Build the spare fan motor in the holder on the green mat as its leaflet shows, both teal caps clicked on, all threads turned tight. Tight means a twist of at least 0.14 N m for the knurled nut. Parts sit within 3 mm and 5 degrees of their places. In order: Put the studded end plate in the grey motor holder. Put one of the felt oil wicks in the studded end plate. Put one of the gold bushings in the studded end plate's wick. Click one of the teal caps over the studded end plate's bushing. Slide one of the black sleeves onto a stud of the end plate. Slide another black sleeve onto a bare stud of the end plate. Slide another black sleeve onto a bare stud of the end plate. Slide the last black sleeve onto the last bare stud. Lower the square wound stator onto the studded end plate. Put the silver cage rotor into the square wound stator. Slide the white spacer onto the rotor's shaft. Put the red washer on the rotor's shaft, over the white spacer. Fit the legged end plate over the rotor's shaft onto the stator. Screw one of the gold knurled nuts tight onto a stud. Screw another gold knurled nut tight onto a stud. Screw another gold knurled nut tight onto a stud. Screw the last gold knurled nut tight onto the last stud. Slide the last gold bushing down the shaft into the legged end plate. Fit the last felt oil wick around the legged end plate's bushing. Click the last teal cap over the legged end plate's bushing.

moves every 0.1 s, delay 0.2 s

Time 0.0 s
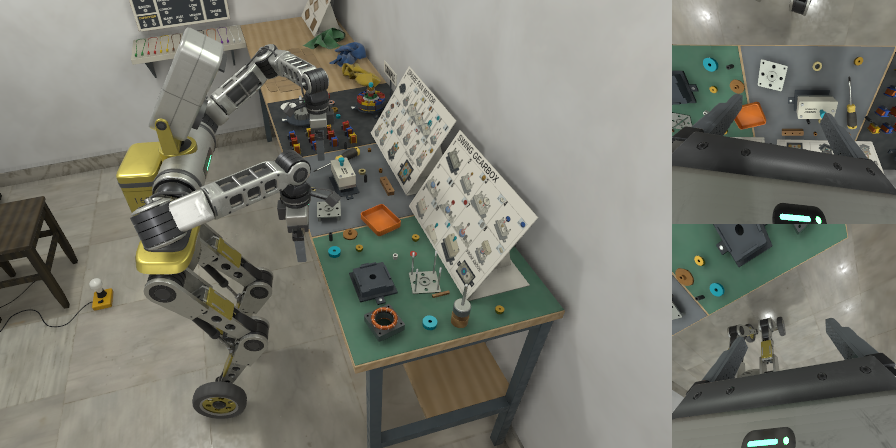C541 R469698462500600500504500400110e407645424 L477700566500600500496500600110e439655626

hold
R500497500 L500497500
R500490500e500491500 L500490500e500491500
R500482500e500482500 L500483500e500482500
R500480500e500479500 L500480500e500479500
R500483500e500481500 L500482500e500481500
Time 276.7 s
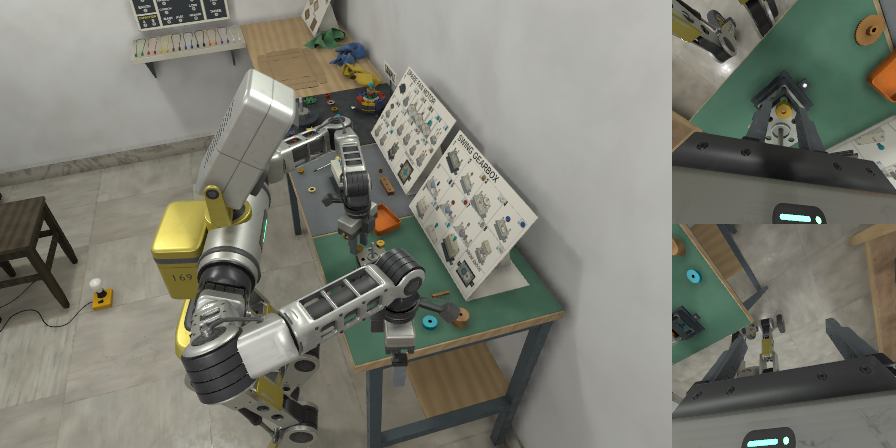C541 R516689377500600500500500400110e454636341 L503727485500600500563500578034e491681556

L485491543500474500500e462493537
L483504549500470500500e451502540
L482509551500469501500e442503539
L482510551500470501500
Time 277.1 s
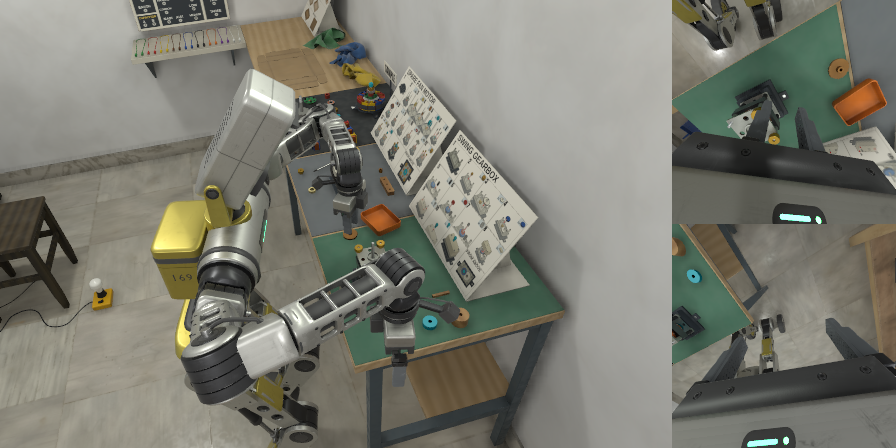C541 R516689377500600500500500400110e454636341 L497721500501600499535500594034e481677567

L482510550501470500500
L482509551501469500500
L483509551500469501500
L483510551500470501500
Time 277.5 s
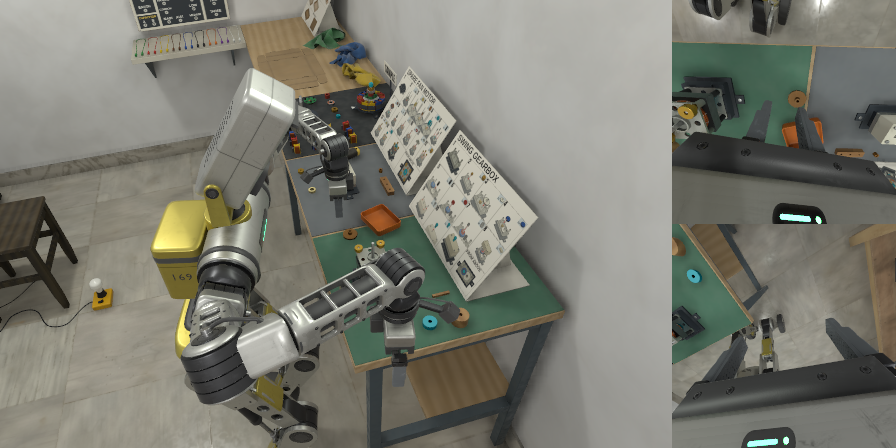C541 R516689377500600500500500400110e454636341 L489725523500600499489501599034e452678581

L483510551501470500500
L482509551501469500500e442499492
L482509551501469500500
L483509551501470500500
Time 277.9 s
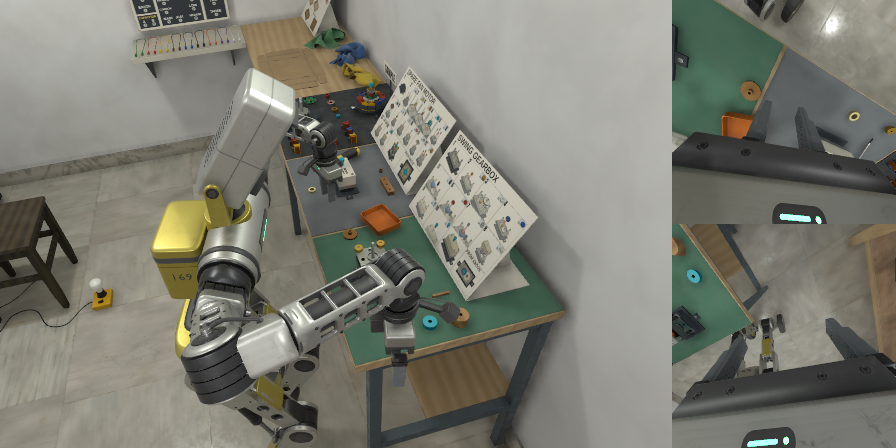C541 R516689377500600500500500400110e454636341 L480729545500600499444501583034e421677583

L482509551500470501500
L482509551500469500500
L482510551501469500500e477501489
L483510550501470500500
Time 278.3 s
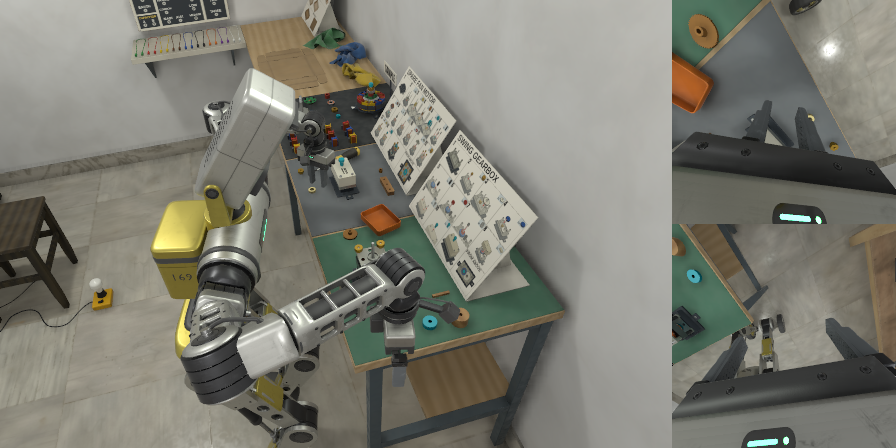C541 R516689377500600500500500400110e454636341 L472733568500600499412500548034e402676577

L483509551500470500500
L483509551500470500500
L482509551501470501500e498501499
L483509550501470501500e501504501
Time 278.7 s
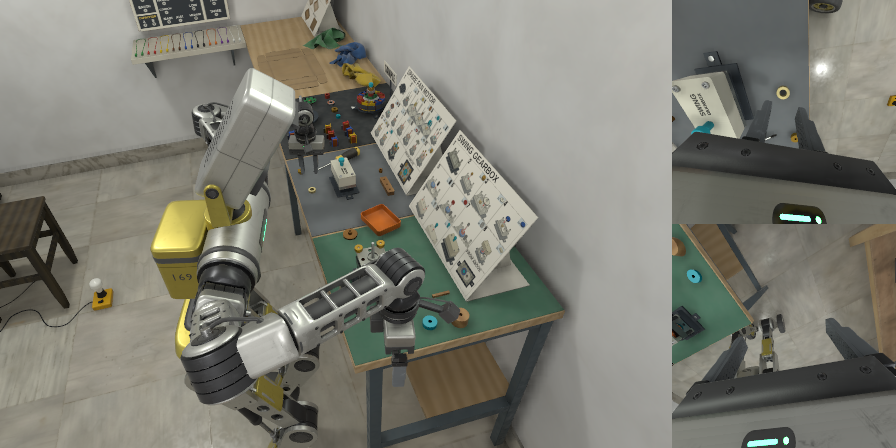C541 R516689377500600500500500400110e454636341 L463738590500600499400500503034e394676572

L485510546501472500500e505503503
L487510539501476500500e508503505
L492510524501486500500
L499510509501495500500
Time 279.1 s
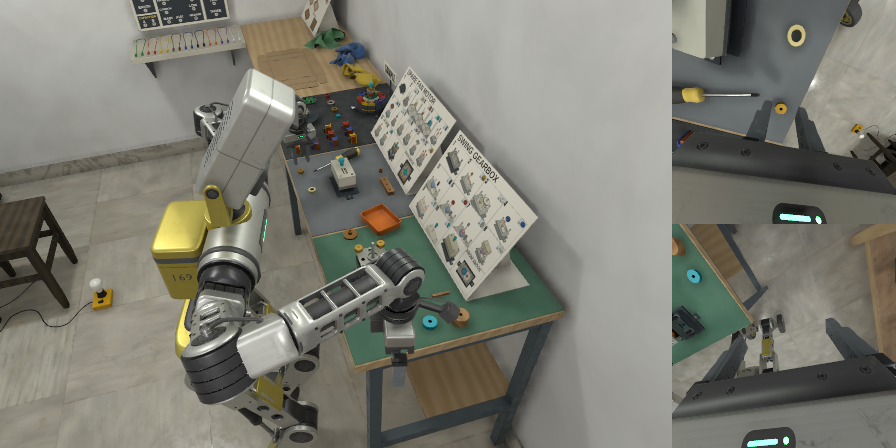C541 R516689377500600500500500400110e454636341 L455742611500600499408500460034e395676573

L501507501500499500500
hold
hold
hold
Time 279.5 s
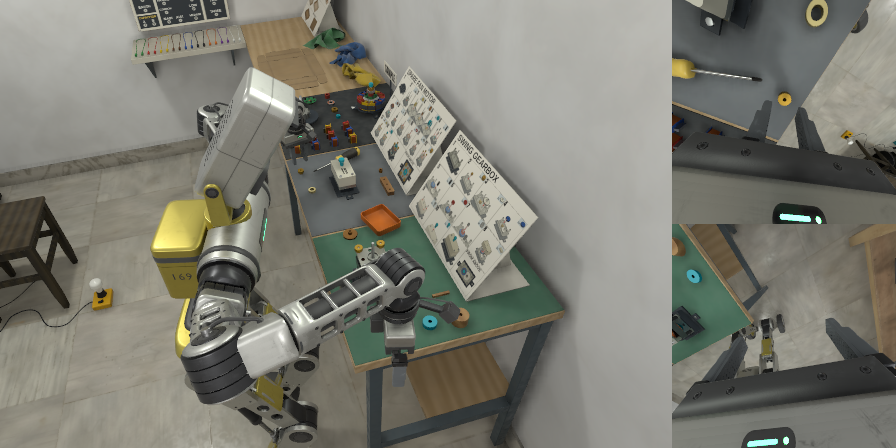C541 R516689377500600500500500400110e454635341 L454746615500600499412500452034e397677574

hold
L499509500
L499518500501500500500
L500521500
L500520499
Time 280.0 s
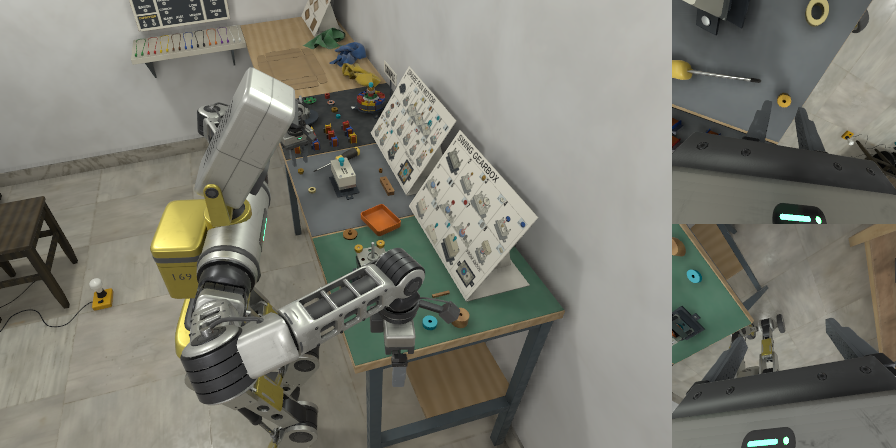C541 R516689377500600500500500400110e454635341 L454748615500600500412500452034e397677574

L500515500
L500509500
L500504500
hold
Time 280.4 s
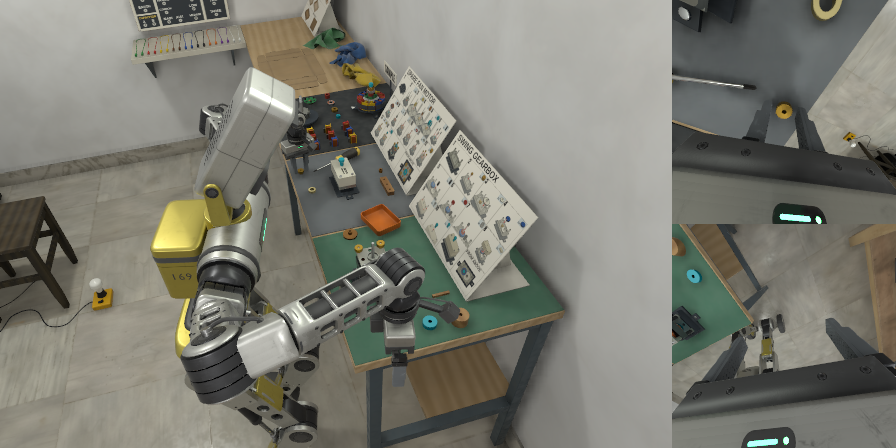C541 R516689377500600500500500400110e454635341 L454756615500600500412500452034e398678575

hold
L500500500500500500466
hold
hold
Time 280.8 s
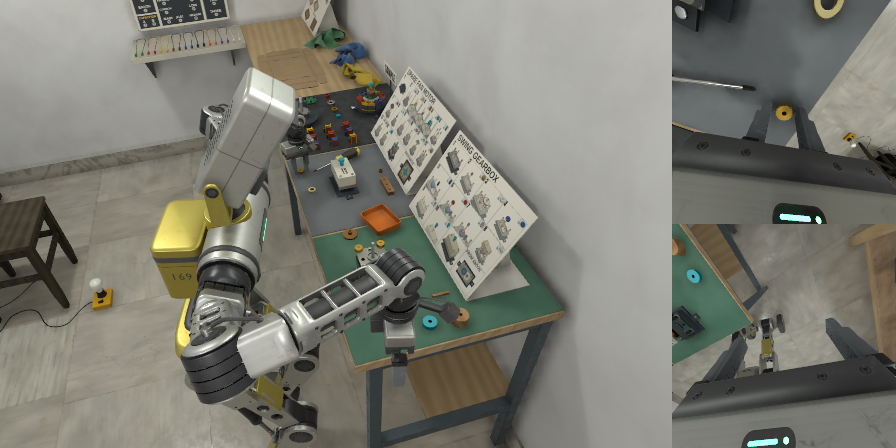C541 R516689377500600500500500400110e454635341 L454757615500600500412500452032e398678575

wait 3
L500489500e496503497
L500477500
L500462499
L502452494500499500500
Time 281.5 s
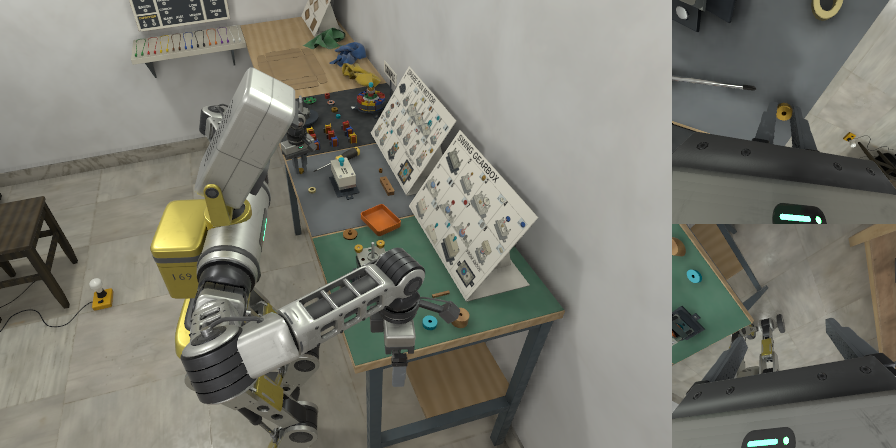C541 R516689377500600500500500400110e454636341 L454755615500600500412500452020e398679575

L507457477500494500500e490493494
L513470460499489500500e492496495
L517482450499486500500e496496497
L519490444499485500500e499497499
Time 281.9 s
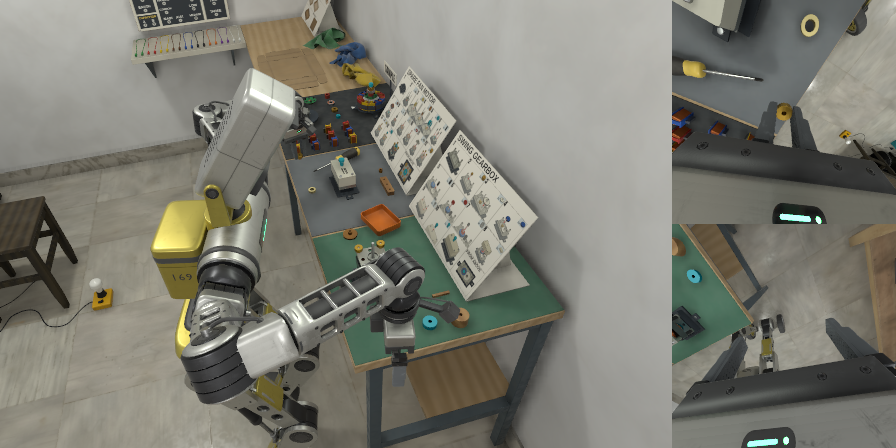C541 R516689377500600500500500400110e454636341 L455737611500600501414501449020e394676572

L520494442499484500500e503500502
L520494442499484500500e508500505
L519494443499484500500e514501508
L519494442499484500500e521501511
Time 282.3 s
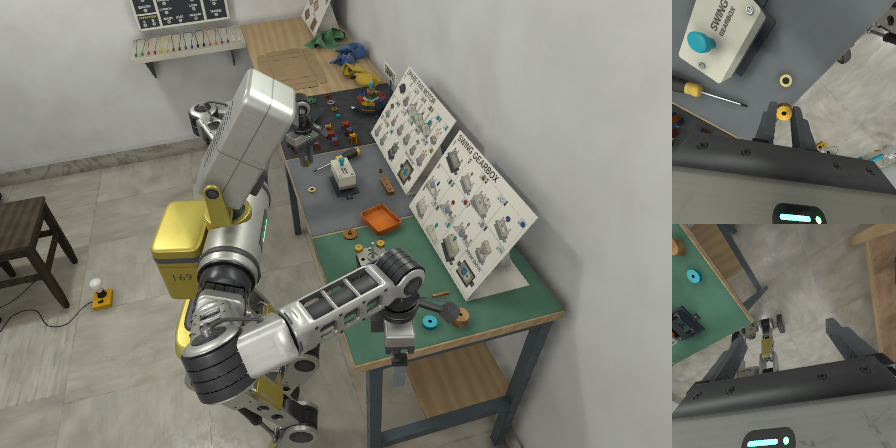C541 R516689377500600500500500400110e454636341 L464731588500600501428501431020e393674572

L520494442499485500500e530501514
L520495442499485500500e538504516
L520494442499484500500e548504516
L519494443500484500500e557505515
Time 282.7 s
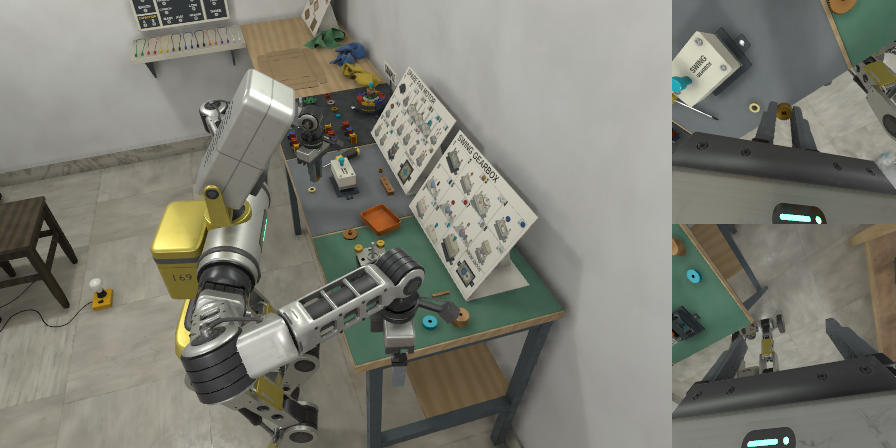C541 R516689377500600500500500400110e454636341 L473728563500600501446501416020e402675577

L519494443500484500500e566508510
L519494443499484500500
L519494443499484500500
L519493443500484500500
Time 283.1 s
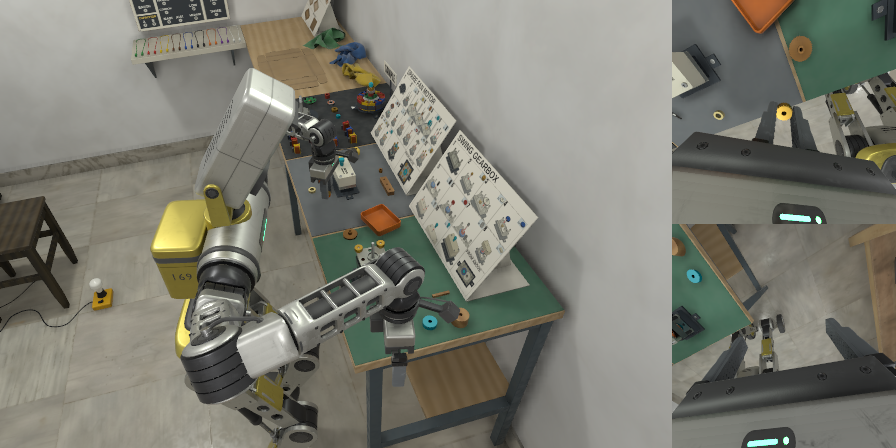C541 R516689377500600500500500400110e454636341 L482725538500600501468501405020e427677583

Re501500500 L519493443500484500500e579502474
L519494443499484500500
L519494443499484499500
L519494443500485499500
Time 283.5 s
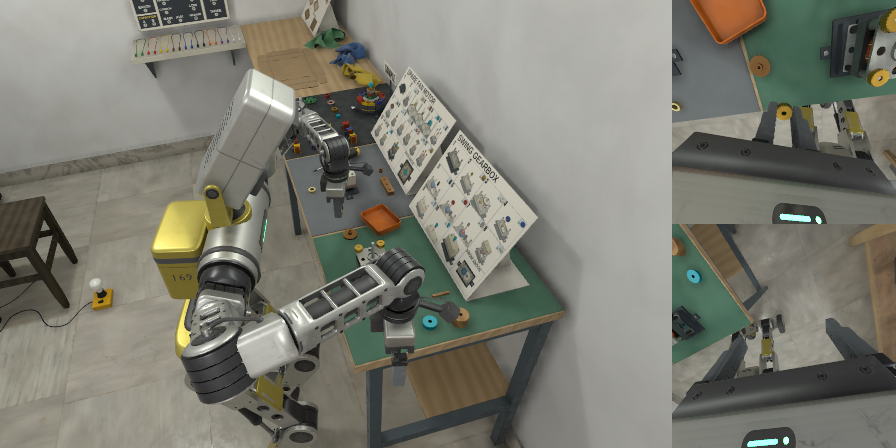C541 R516689377500600500500500400110e454636341 L491722513500600501491501400020e463680578

L519494443500485500500
L519494444499484500500
L517495450499486499500
L514498459499489499500
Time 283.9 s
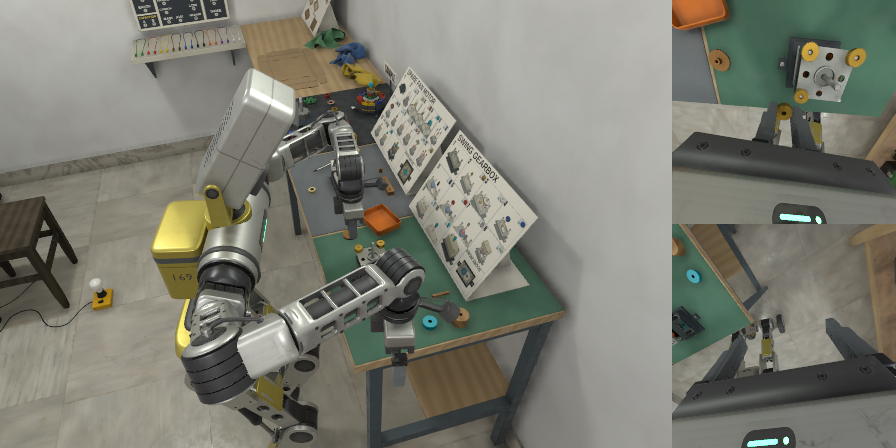C541 R516689377500600500500500400110e454636341 L500720488500600501514501401020e490679557

L509504475499493500500
L504508491
hold
L500502501
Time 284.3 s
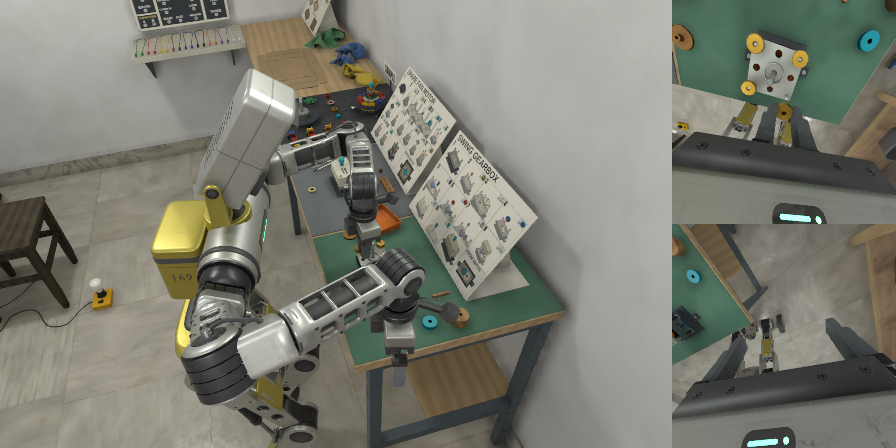C541 R516689377500600500500500400110e454636341 L506719470500600501531501405020e501678541

hold
hold
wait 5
L500506500
L500511500
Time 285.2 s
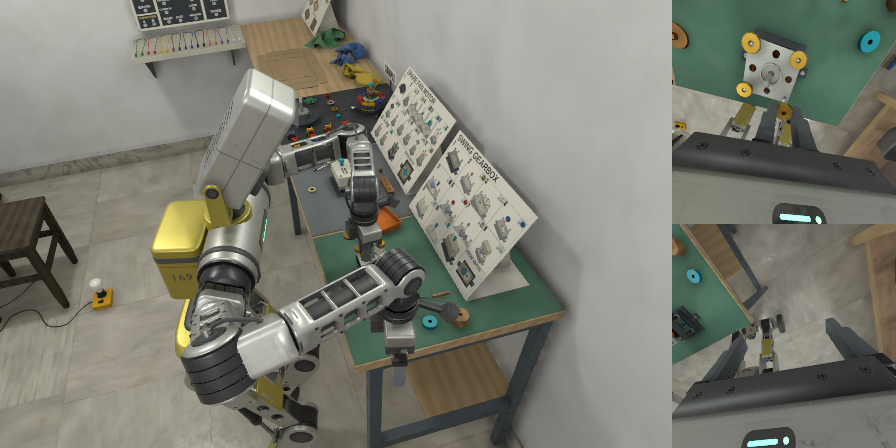C541 R516689377500600500500500400110e454636341 L506721470500600500531500405020e501679541

L500511500
L500509501
L500508501
L500507500
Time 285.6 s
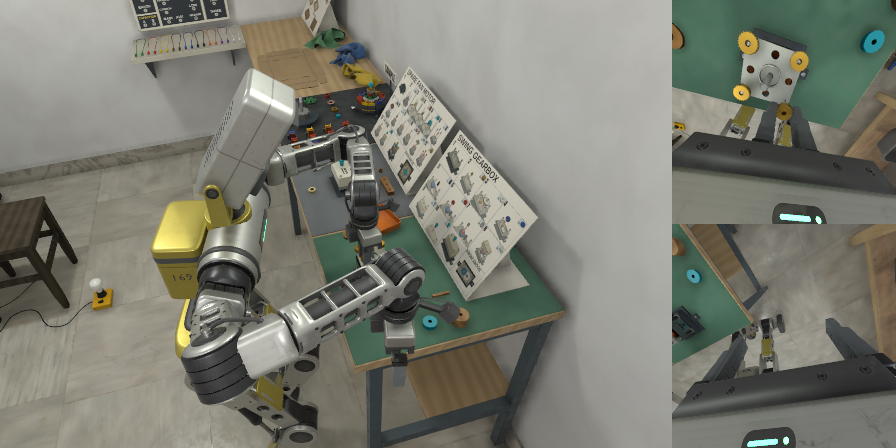C541 R516689377500600500500500400110e454636341 L506724470500600500531500405020e501680541

L500507500
L500507500
hold
L500501500
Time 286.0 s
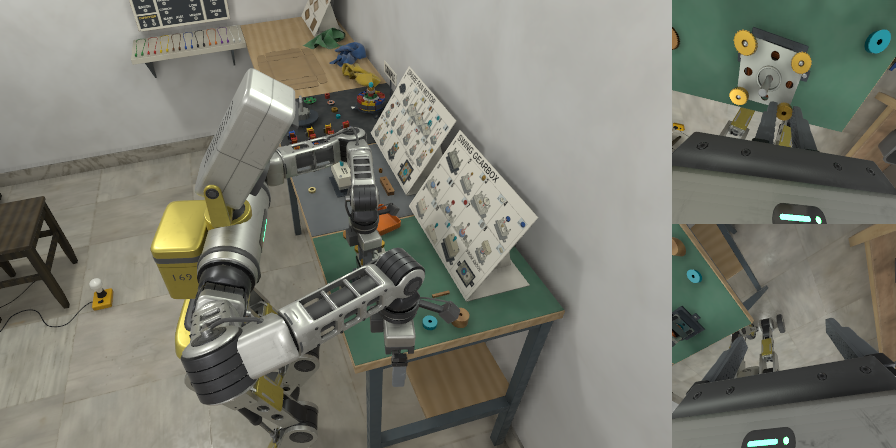C541 R516689377500600500500500400110e454636341 L506728470500600500531500405020e501682541

hold
hold
L500500500500517500500e500496501
L500500500500535500500
L500500500500545500500
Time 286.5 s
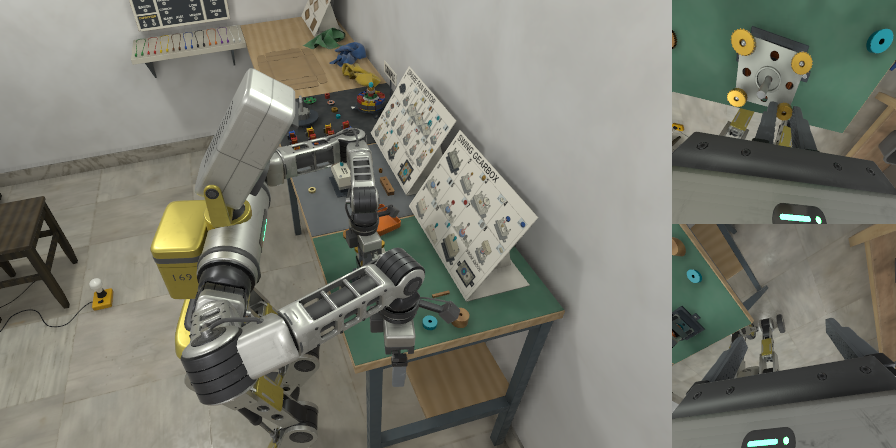C541 R516689377500600500500500400110e454636341 L506729470500600500531500405020e501683541

L500500500500550500500
L500500500500553500500
L500500500500554500500
L500500500500553500500
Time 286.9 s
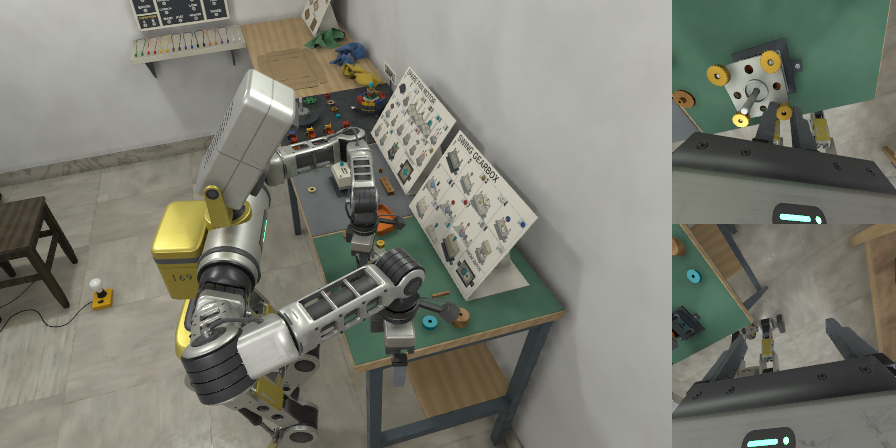C541 R516689377500600500500500400110e454636341 L506729470500600500468500405020e501682541

L500500500500553500500
L500500500500554500500
L500500499500554500500
L500500499500554500500
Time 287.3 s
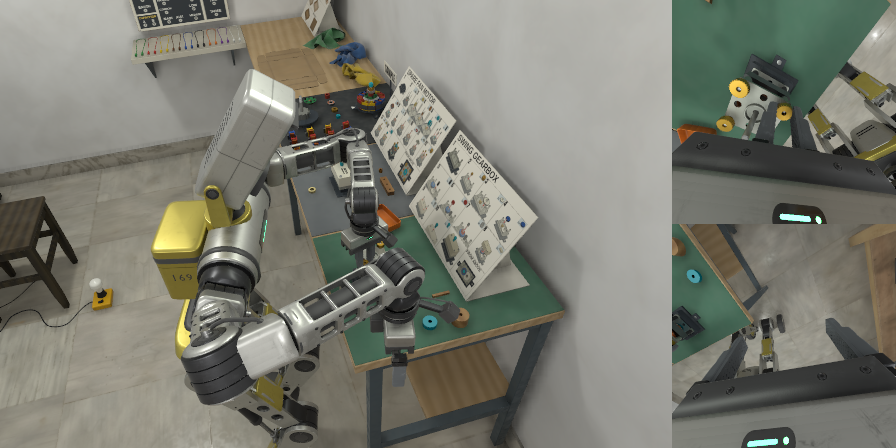C541 R516689377500600500500500400110e454636341 L506729470500600500414500449020e501683541

L500500499500553500500e500497500
L500500500500553500500
L500500500500554500500
L500500500500554500500
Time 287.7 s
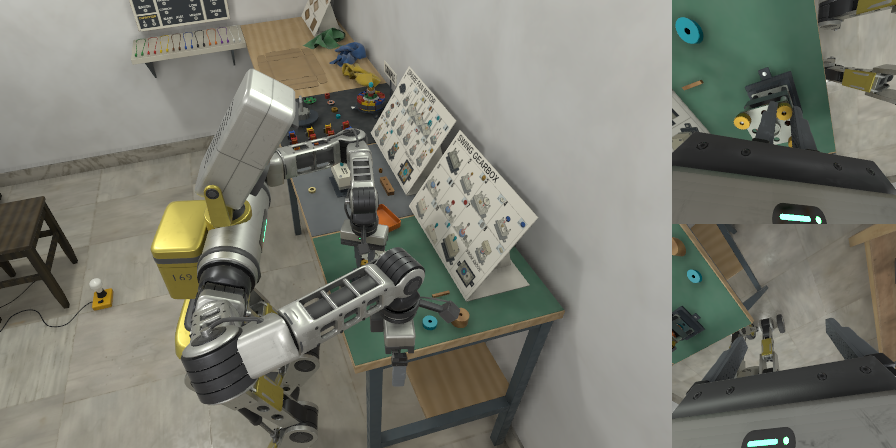C541 R516689377500600500500500400110e454636341 L506729470501600501407500538020e501683541

L499500500500554500500
L499500500500554500500
L499500500501553501500
L499501500501553501500
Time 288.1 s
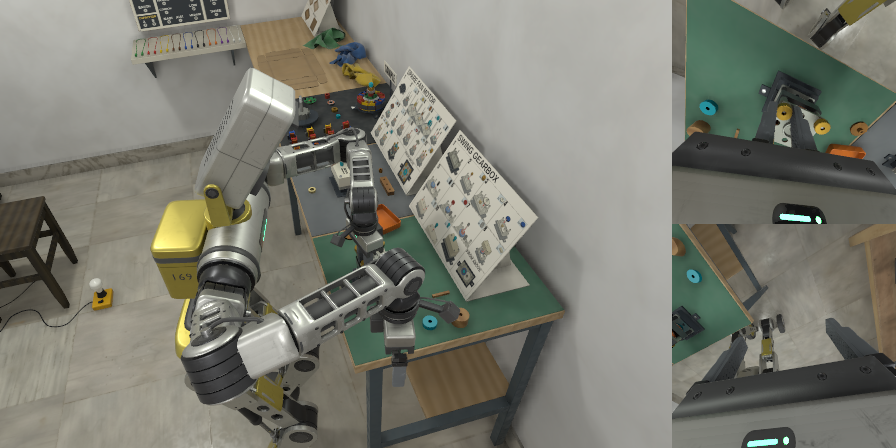C541 R516689377500600500500500400110e454636341 L506729470501600500465500594020e500683542

L499501500500554500500
L500501500500554500500
L500501500500553500500
L500501500500548500500
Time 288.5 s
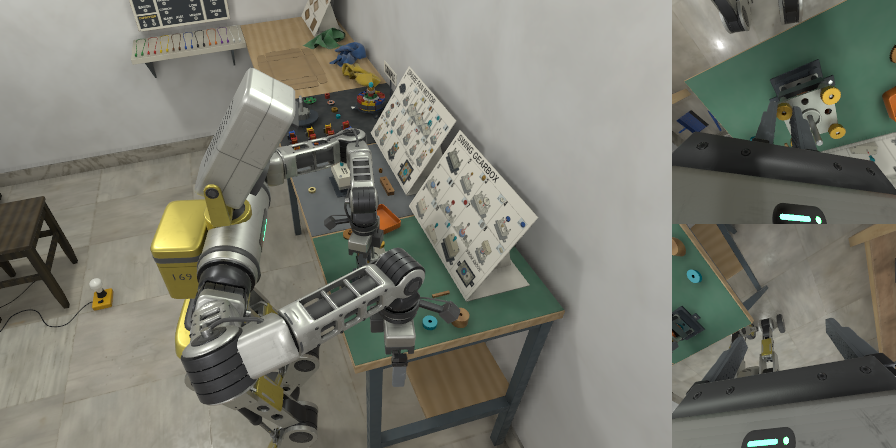C541 R516689377500600500500500400110e454636341 L506729470501600500544500590020e500683542

L500501500501540500500
L500501500501523500500
L500501500500508500500
hold
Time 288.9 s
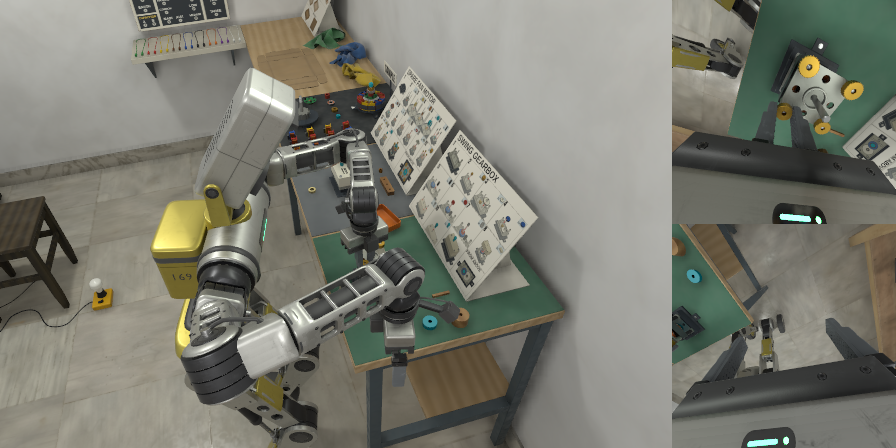C541 R516689377500600500500500400110e454636341 L506729470501600500592500538020e500683542

hold
L500501500500500500510
L500501500500500500509
L500500500
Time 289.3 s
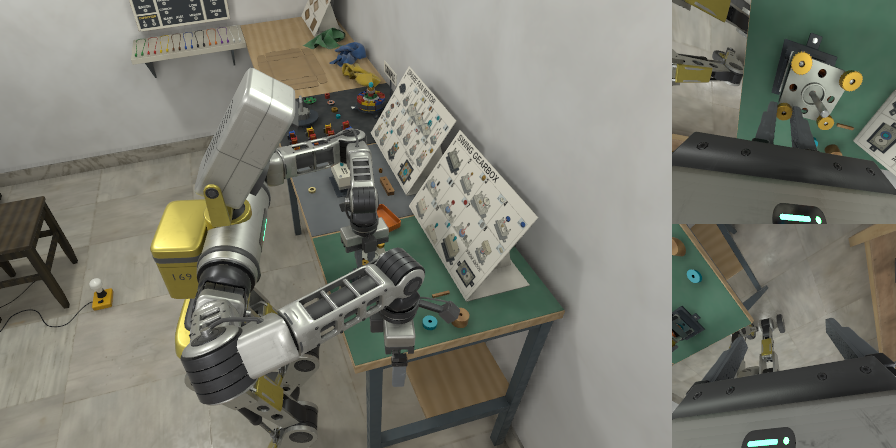C541 R516689377500600500500500400110e454636341 L506729470501600500595500531020e500683542

L500500500500499500500
L500500500500496500500
L500500500500482500500
L500500500500466500500e500496501
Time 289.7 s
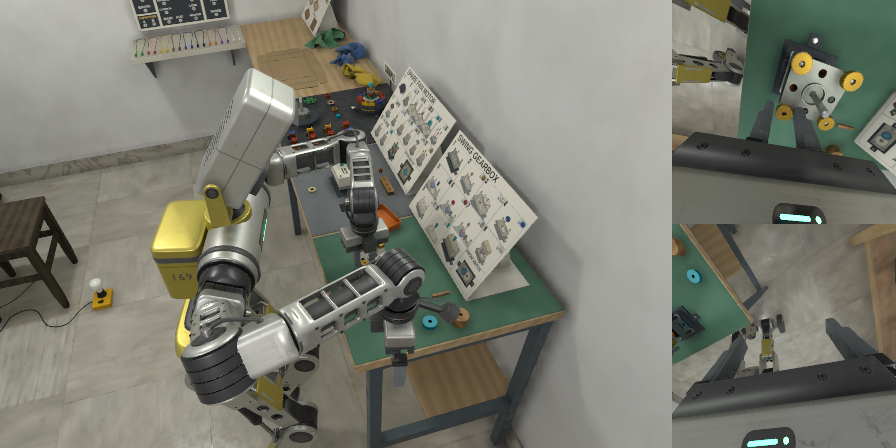C541 R516689377500600500500500400110e454636341 L506729470500600500595500531029e500684542

L500500500500455500500
L500499500500448500500
L500500500500445500500
L500500500500445500500
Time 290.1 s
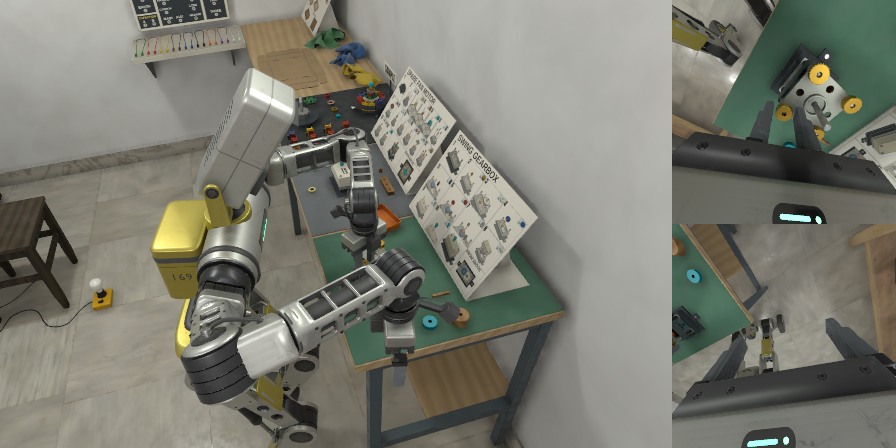C541 R516689377500600500500500400110e454636341 L506729470501600500571500570029e500683542

L500500500500445500500
L500500500499445500500
L500500500499445500500
L500500500500445500500
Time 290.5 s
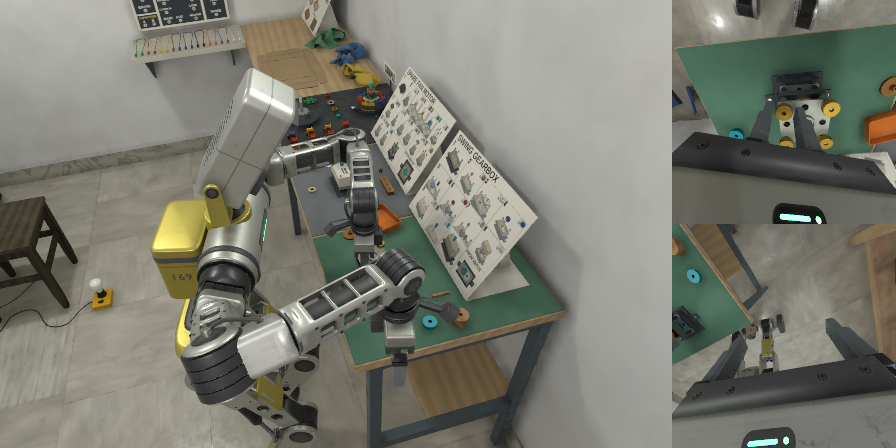C541 R516689377500600500500500400110e454636341 L506729470500600500496500600029e501683541

L500500500500446500500e500498501
L500500500500446500500
L500500500500445500500
L500500500500445500500
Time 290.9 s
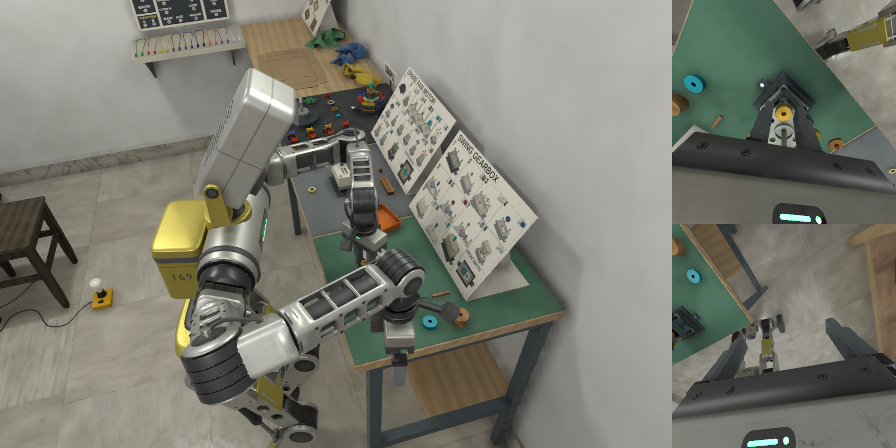C541 R516689377500600500500500400110e454636341 L506729470500600500423500564029e500683542

L500500500500445500500
L500500500500445500500
L500500500500445500500e500497501
L500500500500445500500
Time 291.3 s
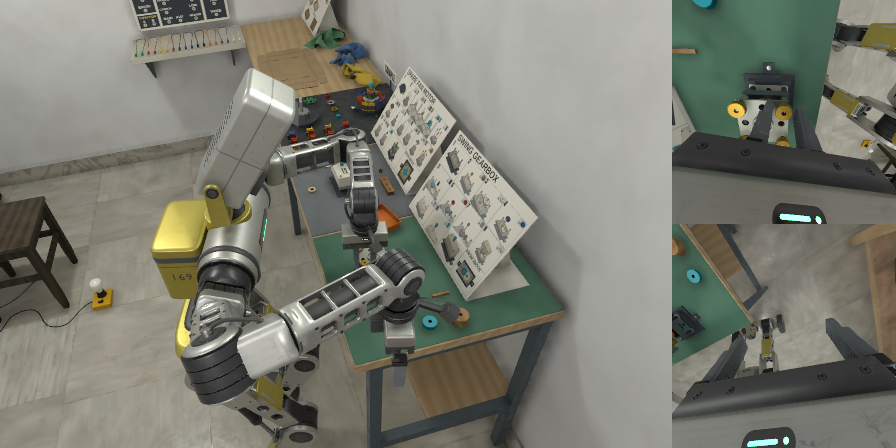C541 R516689377500600500500500400110e454636341 L506729470500600500401500485029e501683541

L500500500500445500500
L500500500500445500500
L500500500500445500500
L500500500500445500500
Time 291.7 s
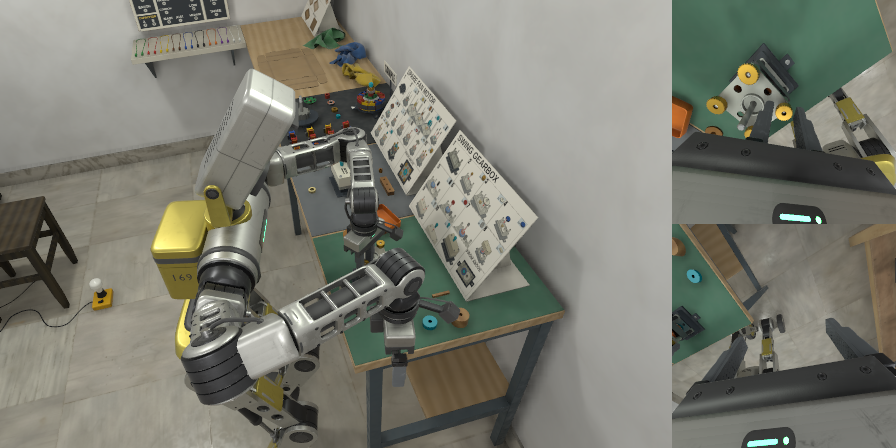C541 R516689377500600500500500400110e454636341 L506729470500600500437500423029e501682542

L500500500500445499500
L500500500500445499500
L500500500500445500500
L500500500500446501500
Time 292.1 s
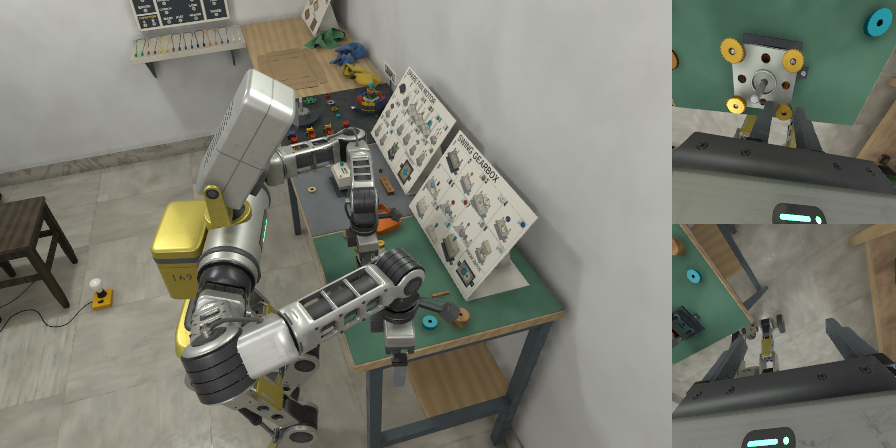C541 R516689377500600500500500400110e454636341 L506729470501600500526500403029e500683542

L500500500500451500500
L500500500500459500500e500496500
L500500500500476500500
hold
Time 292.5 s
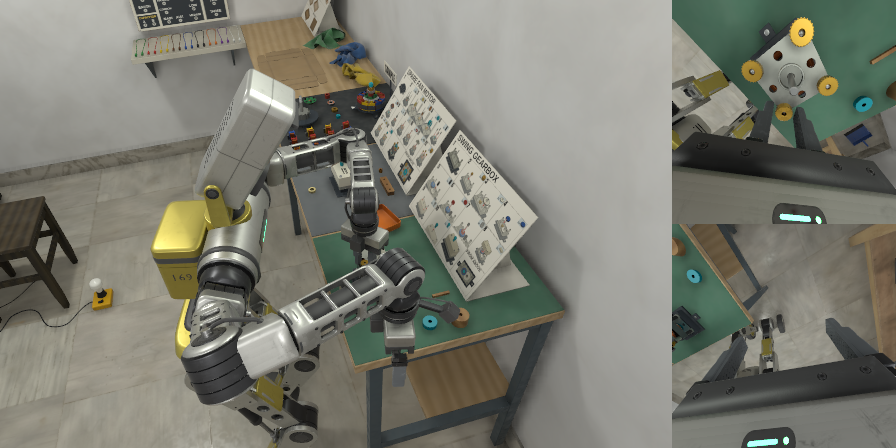C541 R516689377500600500500500400110e454636341 L506729470500600500588500452029e501683541

hold
hold
L499500500500500500471
hold
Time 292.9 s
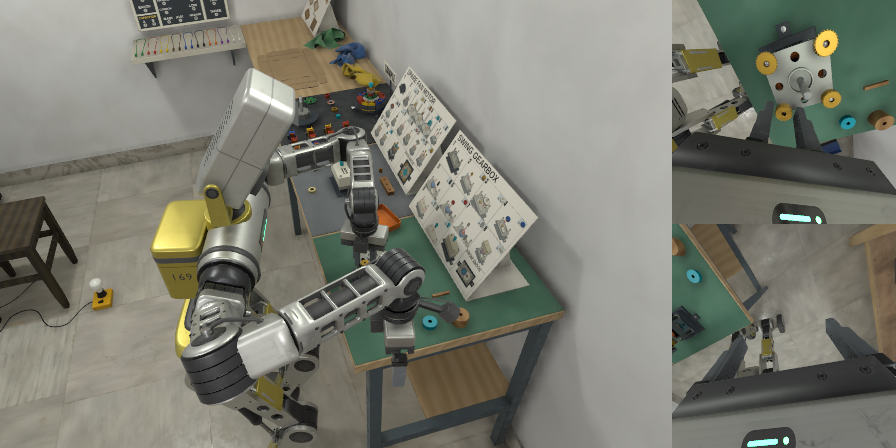C541 R516689377500600500500500400110e454636341 L506729470500600500596500471029e501682542

hold
hold
L500500500500510500500
L500500500500526500500
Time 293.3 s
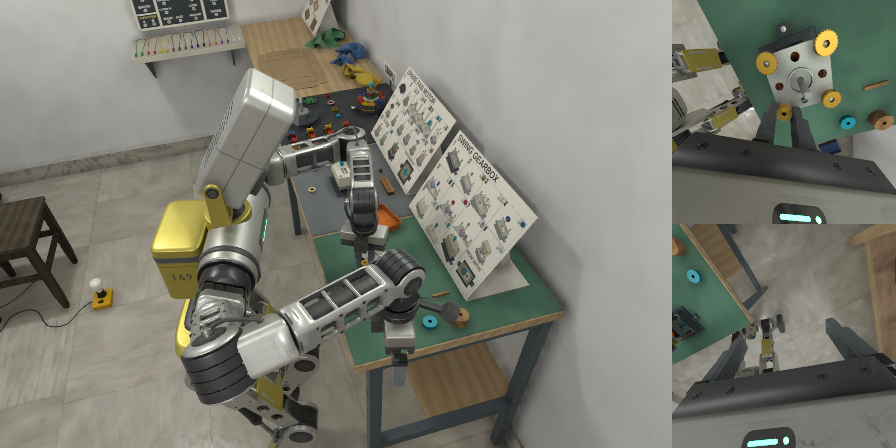C541 R516689377500600500500500400110e454636341 L506729470501600500596499471020e501682542

L500500500500540500500
L499500500500549500500
L499500500500554500500
L499500500501555501500
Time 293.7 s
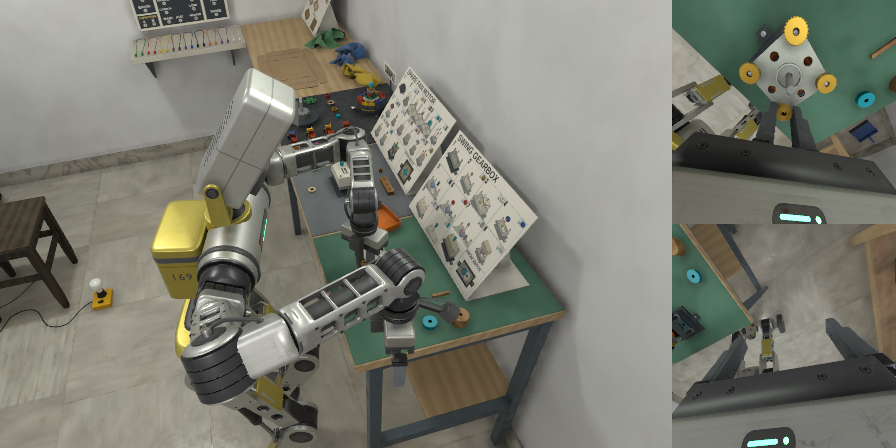C541 R516689377500600500500500400110e454636341 L506729470501600500573500432020e500682542

L499500500501555500500
L499500500500555500500
L499500500500555501500
L499500500500555501500
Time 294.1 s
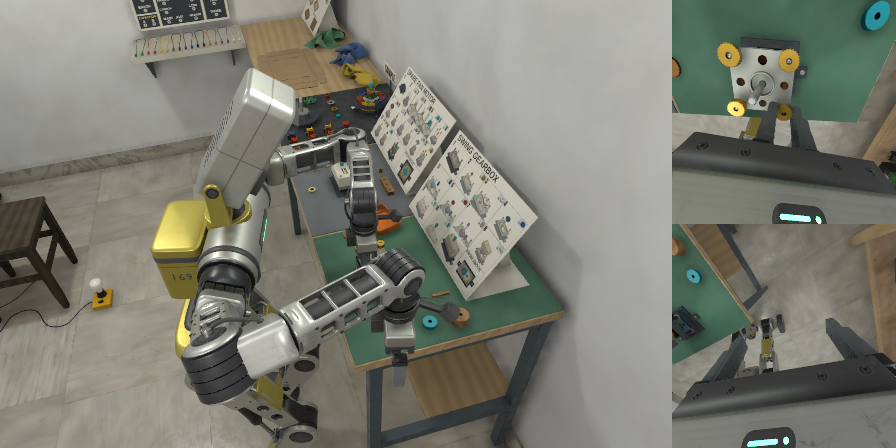C541 R516689377500600500500500400110e454636341 L506729470501600500509500400020e501682541

L499500500500555500500
L499500500500555500500
L500500500501555500500
L500500500501555500500
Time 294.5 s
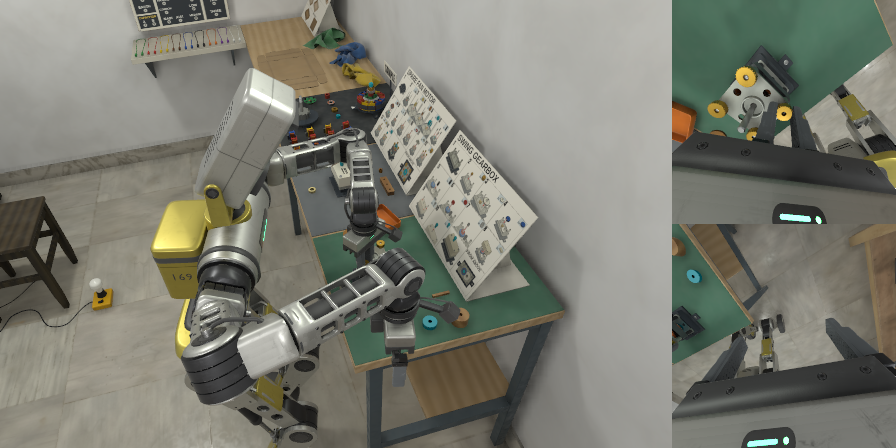C541 R516689377500600500500500400110e454636341 L506729470501600500425500434020e500683542

L500500500501555500500
L500500500500555500500e500496500
L500500500500555500500
L500500500500555500500
